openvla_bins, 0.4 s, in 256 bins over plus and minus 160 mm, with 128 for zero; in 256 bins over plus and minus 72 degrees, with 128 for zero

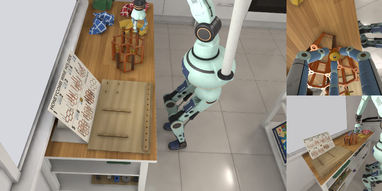R -36 -445 1750, -6 66 75, 62 61 -49, 30, tips 0 -22 146, 19 12 146, -20 11 146. Base. Camera 1189, 6 -66 -75

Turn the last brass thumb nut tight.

129 128 128 127 137 138 40 128 130 127 127 127 127 130 127 127 128 128 128
